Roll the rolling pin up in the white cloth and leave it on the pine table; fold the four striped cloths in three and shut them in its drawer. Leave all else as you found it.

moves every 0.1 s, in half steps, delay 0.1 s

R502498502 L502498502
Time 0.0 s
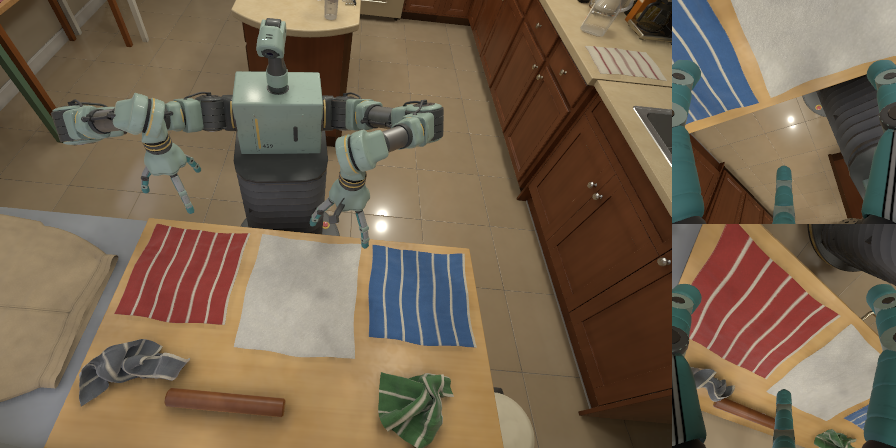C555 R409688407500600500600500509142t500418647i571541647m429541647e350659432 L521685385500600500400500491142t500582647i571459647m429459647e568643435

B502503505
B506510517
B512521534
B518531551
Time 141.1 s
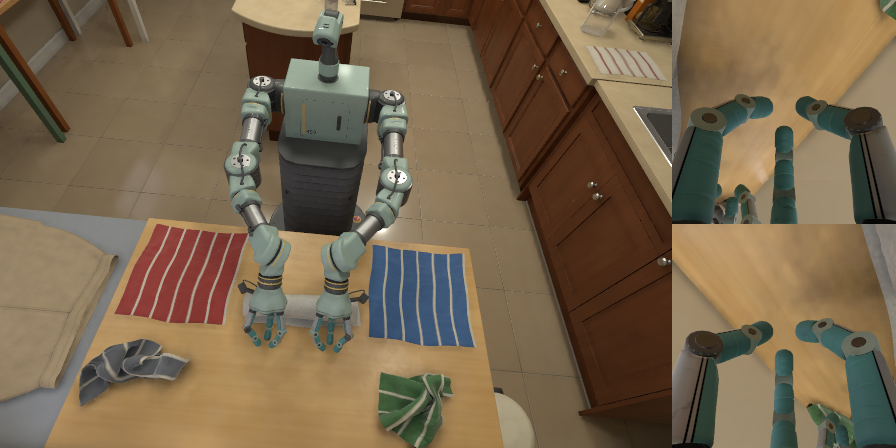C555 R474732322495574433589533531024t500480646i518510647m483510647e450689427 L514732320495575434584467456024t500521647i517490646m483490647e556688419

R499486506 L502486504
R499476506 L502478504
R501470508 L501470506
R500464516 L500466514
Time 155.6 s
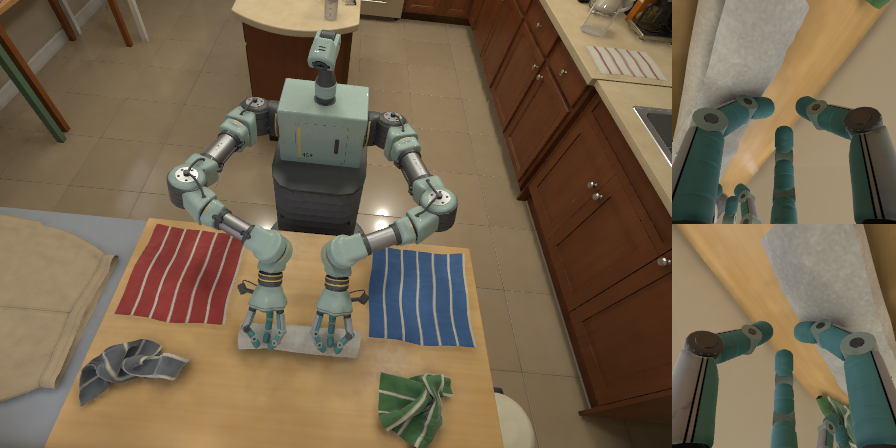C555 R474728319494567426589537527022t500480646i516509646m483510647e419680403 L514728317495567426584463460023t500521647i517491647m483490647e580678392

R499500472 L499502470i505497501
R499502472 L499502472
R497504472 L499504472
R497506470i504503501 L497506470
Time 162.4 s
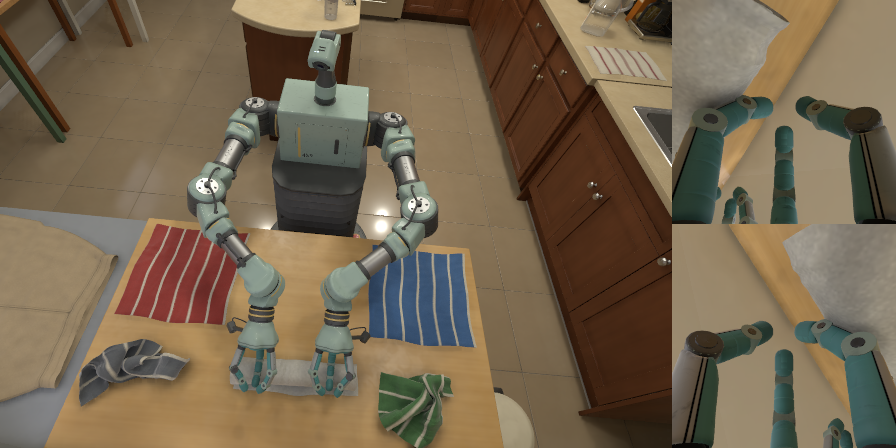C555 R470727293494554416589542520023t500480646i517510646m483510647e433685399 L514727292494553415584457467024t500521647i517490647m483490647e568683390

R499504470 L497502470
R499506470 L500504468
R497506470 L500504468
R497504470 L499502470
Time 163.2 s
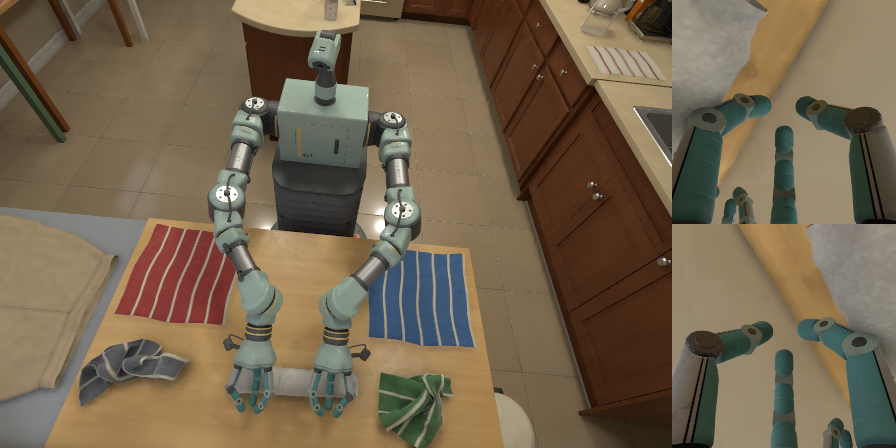C555 R470727282494554416589542521025t500480646i519511648m483510647e447690397 L514727281494553416584458467025t500521647i518489647m483490647e557688389

R499504490i501501500 L499502490
hold
Ri501501500
hold
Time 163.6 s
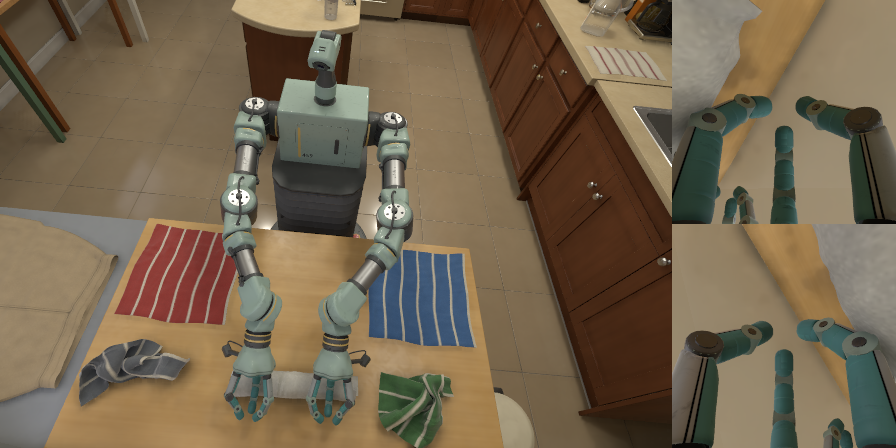C555 R470727280494554416588542521024t500480646i519511647m483510647e452691397 L514727279494553416584458467025t500521647i518490647m483490647e554689389

Li501499500
Ri501500500
R499500506 L500498504
R499494506 L500492504i501499500
R499486508i501500500 L499484506
R499474510 L499474508
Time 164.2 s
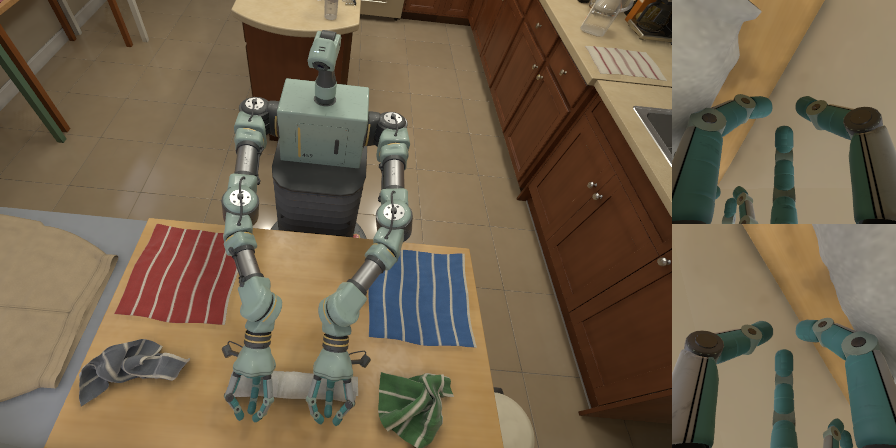C555 R470727280494554416589542520024t500480646i518510647m483510647e452691397 L514727279494553416584458467025t500521647i518489647m483490647e554689389

R498466514500498504500t500492500i508505499m492504500 L501464512500502498500t500507500i508496500m493496500
R500460518503494508500i506504500 L502460516503506492500i506497500
R497458528509488513500 L505458525508512485500
R497460542514482520500i501501500m497502500 L506460537513518477500m497498500
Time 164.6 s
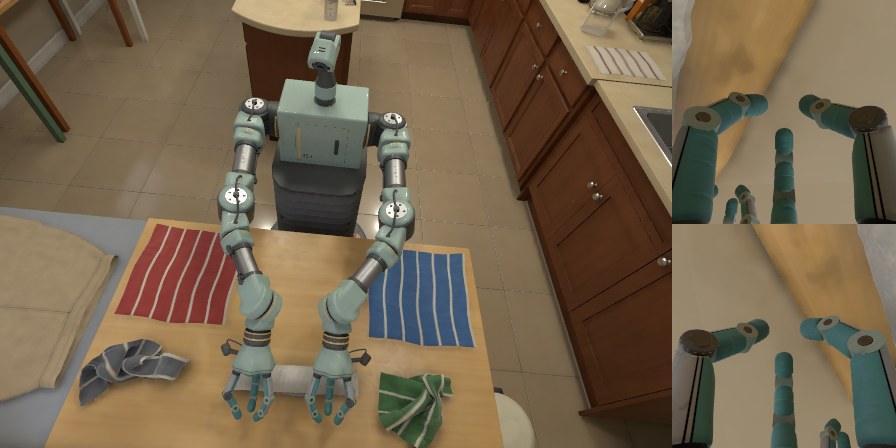C555 R470723281494554416587544522037t500473646i524514646m478513647e448687397 L513723280493554416583456465037t500526647i524486647m478487647e556684389

R495460560519476524500 L506462553515522474500
R491460578521474527500 L508462571515524472500
R490462593523474527500 L511462586517526470500e557432512
R490464606523474527500 L513464598517526470500
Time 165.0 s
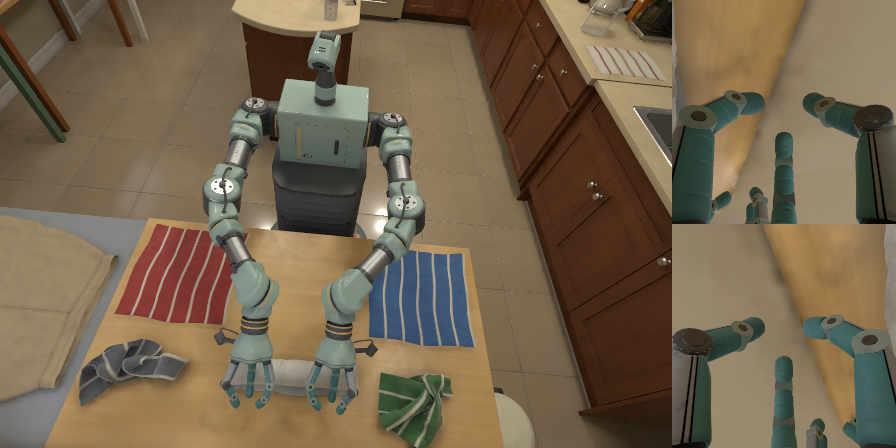C555 R469718287496560420579551534040t500472646i524514646m476514647e440681398 L514718286492560420574450455040t500527647i524486647m476486647e561678390

R491466616523474529500 L514466608518526468500
R492470622523474529500e431428537 L515472614518526468500
R494476624523474529500e441430538 L513476616518526468500
R494480624523474529500e452434537 L513480616520526468500
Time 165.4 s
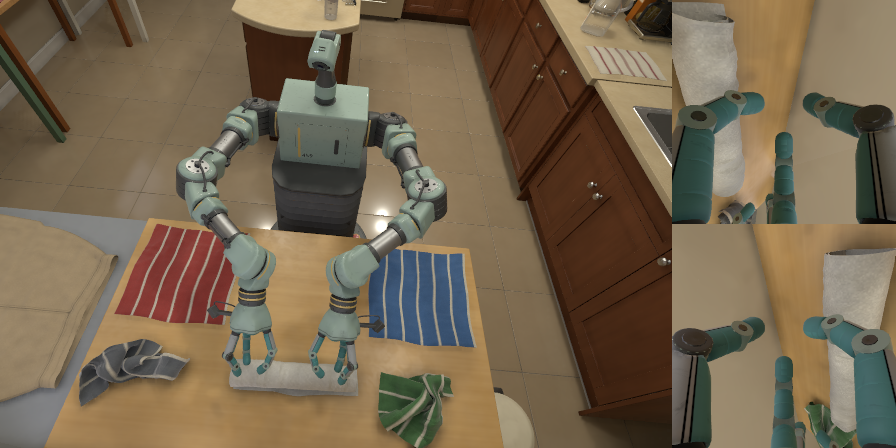C555 R468713304497568427565557550040t500472646i524514646m476514647e426669403 L516713301492568427557443441040t500527647i524486647m476486647e572666393

R497486620521474527500e458442536 L511486614517526470500
R499490617519474524500 L512490612517526474500
R503496613518476520500 L510496610515524477500
R505498613516476518500 L510498610512524479500
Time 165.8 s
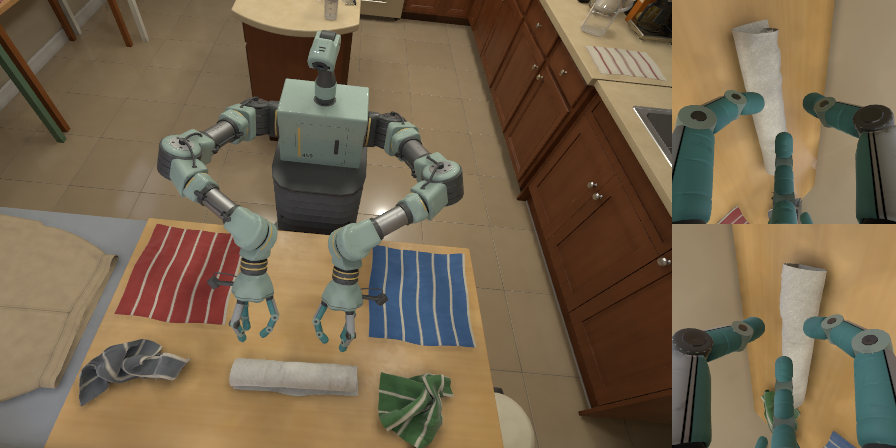C555 R467711325496576435546559566040t500472646i524514646m476514647e416657411 L518711321494576436536441427040t500527647i524486647m476486647e580654399

R505500615516476518500 L510500612512524481500
R505500617516474516500 L511500616512524481500
R505500619514474516500 L511502620512526481500e527462529
R506504621514474516500 L510504624512524481500
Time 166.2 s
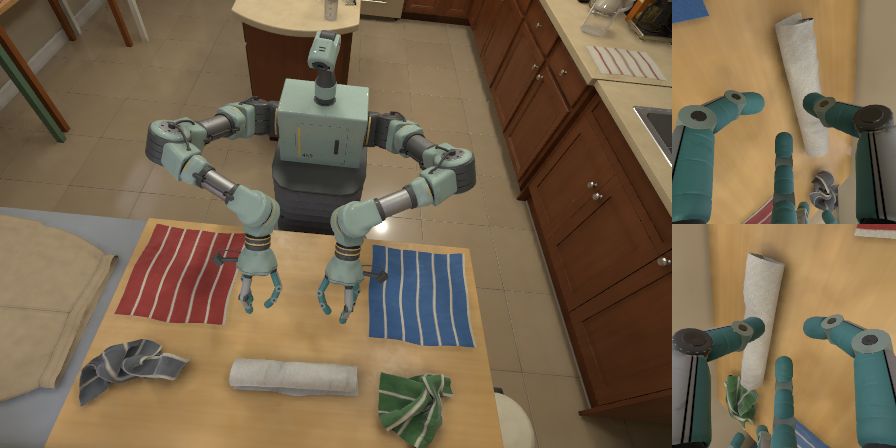C555 R467711340496580440533557575040t500472646i524514646m476514647e412652415 L519711336494580440522443421040t500527647i524486647m476486647e585650402

R508508626514476518500 L510508626510526481500
R510510628514476518500 L510510628510524481500
R509512620514478516500e491472523 L511512620510522483500
R507512601511480513500 L509512602510520485500
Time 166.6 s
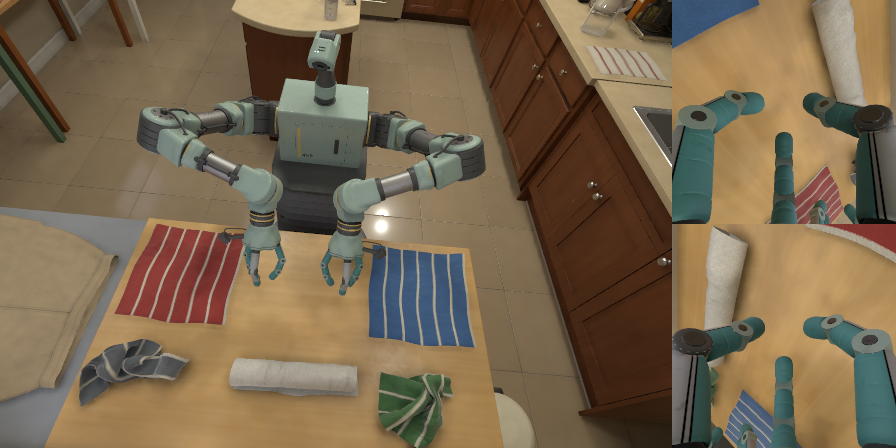C555 R468713362497584446515553583040t500472646i524514646m476514647e407647421 L521713358495584446503446416040t500527647i524486647m476486647e589643408

R504508573509486509500 L506510575507514489500
R501506542
L502502520
hold
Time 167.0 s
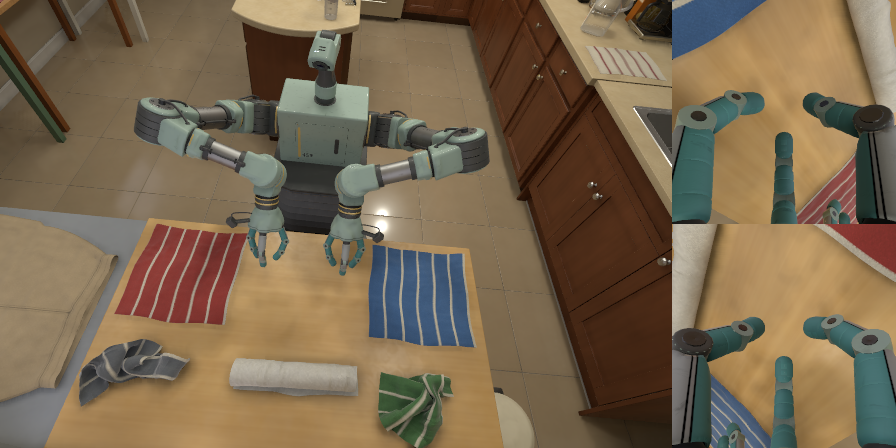C555 R469715373496586450507550586040t500472646i524514646m476514647e407644423 L522715369496586449494449414040t500527647i524486647m476486647e590641410

hold
hold
R502496504
B498505500
B495514500
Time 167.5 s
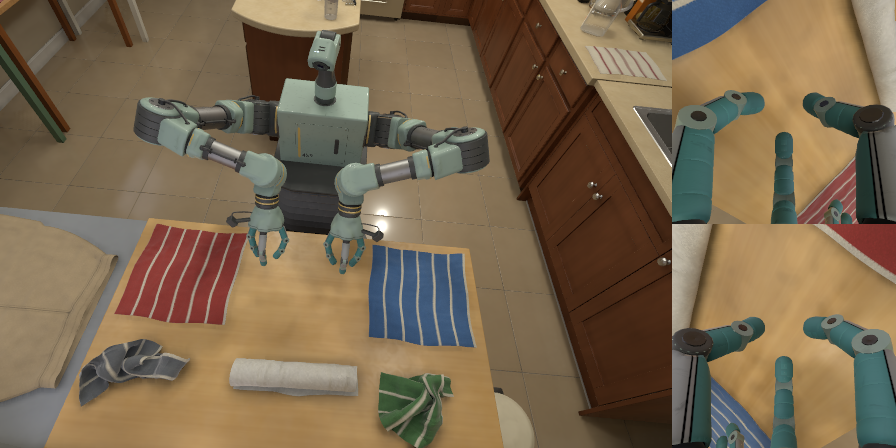C555 R469715374496587450506550587040t500472646i524514646m476514647e407644423 L522715370497587450493450414040t500527647i524486647m476486647e590641410

B491525500
B488534500
B484543500
B481552500
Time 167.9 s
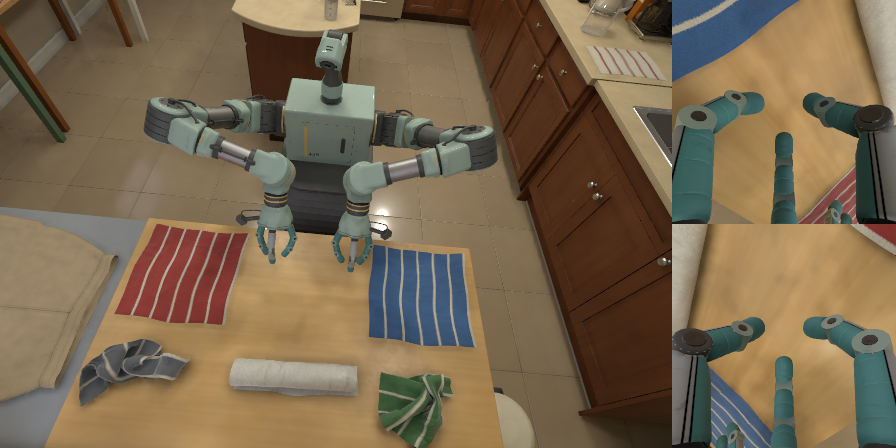C555 R480715377497587450506550587040t500472646i524514646m476514647e420644426 L532715373497587450493450414040t500527647i524486647m476486647e603641414

B478558500
B477563500
B476566501
B475569501
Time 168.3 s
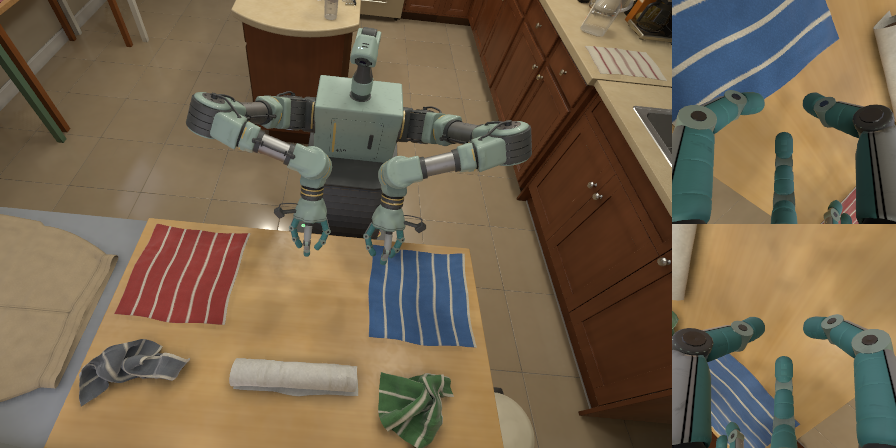C555 R504715384496587450506550586040t500472646i524514646m476514647e445644434 L557715380497587450493450414040t500527647i524486647m476486647e628641421

B475569500
B475568500
B476564500
B478560501
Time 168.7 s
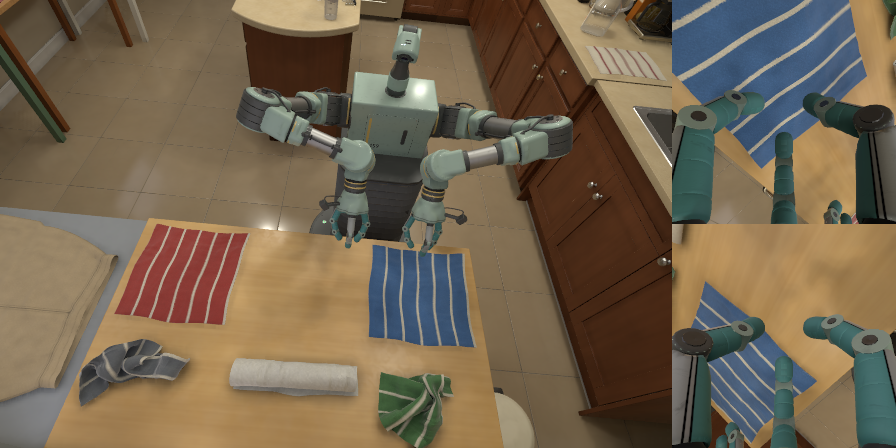C555 R529715391496587450506550587040t500472646i524514646m476514647e467644440 L582715387497587450494450414040t500527647i524486647m476486647e649641427

B480554500
B483546500
B486537500
B490528500
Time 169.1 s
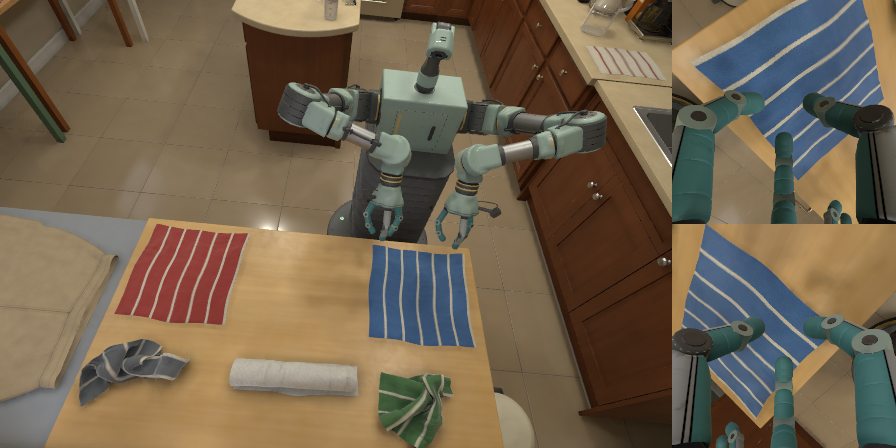C555 R553715398496587450506550587040t500472646i524514646m476514647e489644446 L605715394496587450494450414040t500527647i524486647m476486647e672641433

B494518500
B497508500
hold
hold
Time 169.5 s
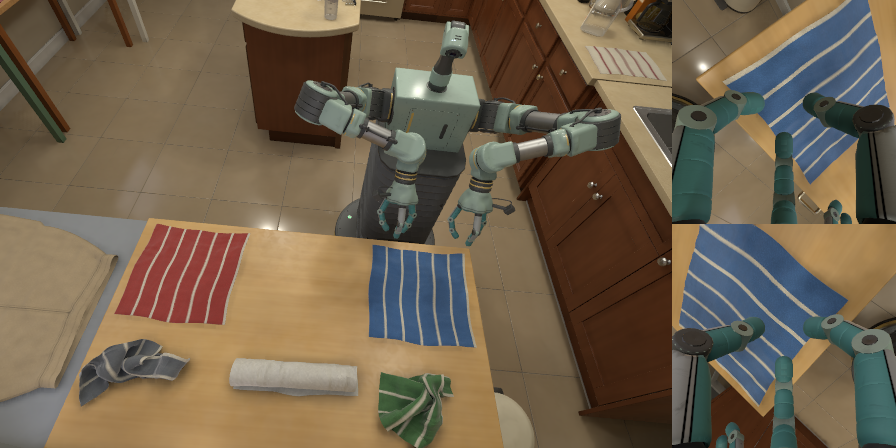C555 R561715400496587450506550586040t500472646i524514646m476514647e498645449 L614715396496586450494450414040t500527647i524486647m476486647e681641436

hold
hold
hold
R502506496t500491500i508504500m493504500 L498506496t500508500i506496500m494496500
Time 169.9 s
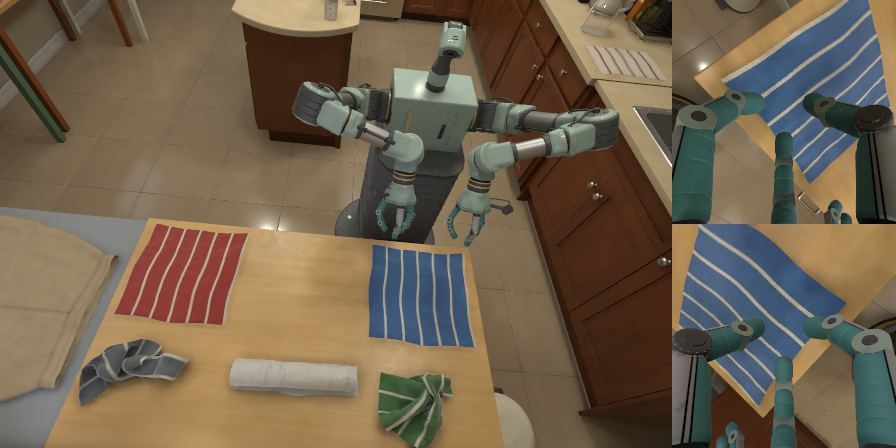C555 R560715400497587450506550587040t500472646i524514646m476514647e498644449 L613715396497587450494450414040t500527647i524486647m476486647e681641436

R501516488t500483500i515508500m485509500 L493514489t500516500i513492500m486492500
R501530476498500500500t500476500i521512500m479512500 L487528476498500500500t500523500i520489500m480488500
R502538466t500480500i519511500m481511500 L483538468t500521500i519489500m481489500
R504546462496500500500t500487500i512507500 L482546462496500502500t500514499
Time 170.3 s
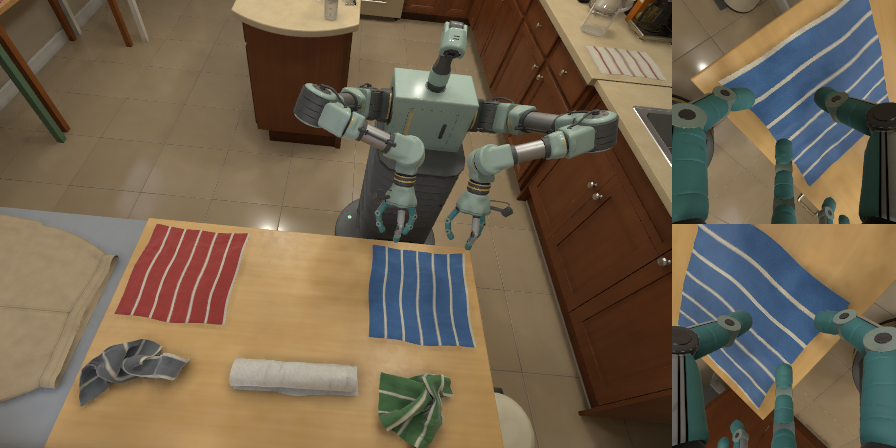C555 R561717398496587450506550586069t500457647i536521647m464521647e498646447 L612717394497586450494450414066t500542647i535480647m465479647e680643435

R505548458496500502500 L482548460
R505550458496500502500 L480550462496500502500
R504548460496500502500 L482548464
R504540466496500500500 L483542468496500500500
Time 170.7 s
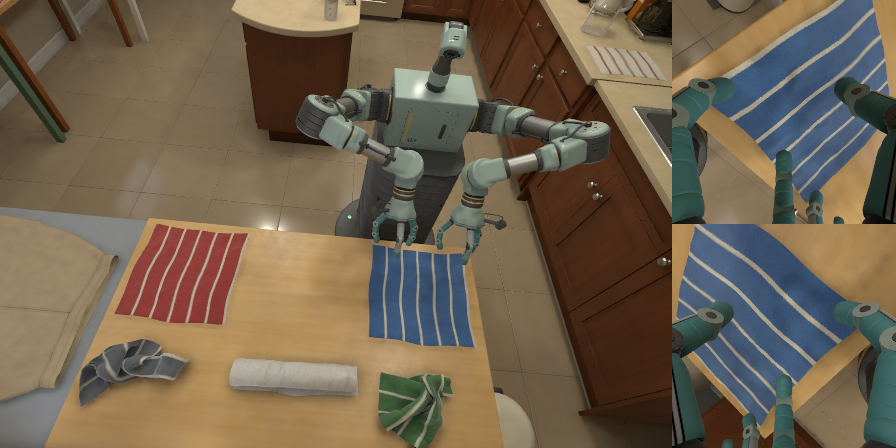C555 R561724392496586449506551586095t500444647i548527647m452528647e500651443 L609724388496586448494448415094t500556647i548472647m452472647e676648430

R503532474 L487532474
R502520484 L492520485
hold
hold
